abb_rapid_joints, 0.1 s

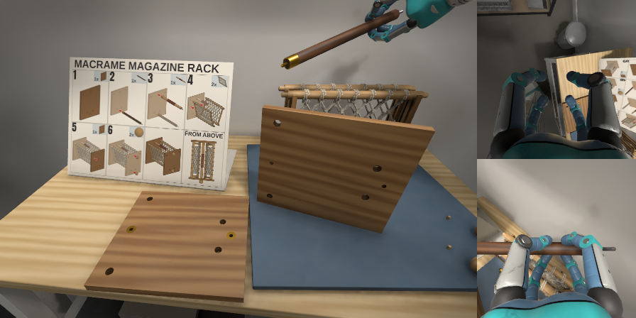R joints 31 75 -29 97 -123 30 -33, 612 -448 346, 89 16 -43, -7 -88 -47, 24, tips 0 -18 122, 19 0 122, 0 19 122, -19 0 122. L joints 50 92 -47 124 -103 77 66, 422 414 319, 34 10 -93, 89 28 36, 46, tips 0 29 123, 30 0 123, 0 -30 123, -30 0 123. Torso joints 569. Base. Head -16 34. Camera 161 -25 382, 80 -23 -56, -28 -96 0
T_ROB_R: MoveAbsJ [31.3,75.2,-29.3,96.8,-123.0,30.1,-33.1], vmax, fine, tool0;
T_ROB_R: g_MoveTo 23.5;
T_ROB_R: Set_thumb [0.0,-18.3,122.3];
T_ROB_R: Set_index [18.7,0.0,121.8];
T_ROB_R: Set_middle [0.0,18.6,121.7];
T_ROB_R: Set_ring [-18.9,0.0,122.0];
T_ROB_L: MoveAbsJ [50.5,92.4,-47.4,124.5,-102.7,76.9,65.8], vmax, fine, tool0;
T_ROB_L: g_MoveTo 45.8;
T_ROB_L: Set_thumb [0.0,29.5,123.2];
T_ROB_L: Set_index [29.9,0.0,123.0];
T_ROB_L: Set_middle [0.0,-29.8,123.0];
T_ROB_L: Set_ring [-30.1,0.0,122.7];
Set_torso [569.0];
Set_base [0.0,0.0,0.0];
Set_head [-16.1,34.0];

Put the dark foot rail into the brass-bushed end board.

T_ROB_R: MoveAbsJ [33.6,77.0,-33.6,99.8,-116.7,23.0,-46.9], vmax, fine, tool0;
T_ROB_R: g_MoveTo 9.0;
T_ROB_R: Set_thumb [0.0,5.8,107.1];
T_ROB_R: Set_index [-14.0,0.0,99.1];
T_ROB_R: Set_middle [0.0,-12.6,100.4];
T_ROB_R: Set_ring [13.4,0.0,99.7];
T_ROB_L: Set_thumb [0.0,29.4,123.2];
T_ROB_L: Set_index [30.3,0.0,123.0];
T_ROB_L: Set_middle [0.0,-30.1,122.5];
T_ROB_L: Set_ring [-29.9,0.0,122.5];
Set_base [-0.2,0.0,0.0];
